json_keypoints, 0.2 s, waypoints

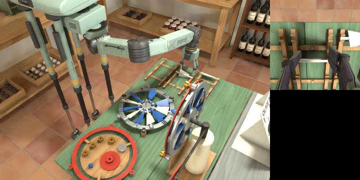R 683 261 49, 1 0 -100, 100 -4 1, 71. Base. Camera 1052 -776 907, -44 58 -69, 82 56 -5
{"arm": {"points": [682.4, 260.5, 168.5, 637.7, 262.6, 48.2, 728.7, 259.0, 48.8]}, "base": [0.0, 0.0, 0.000]}

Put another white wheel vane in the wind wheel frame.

{"arm": {"points": [681.7, 256.1, 172.5, 637.2, 258.5, 52.2, 728.1, 254.9, 52.9]}, "base": [0.1, 0.1, 0.000]}
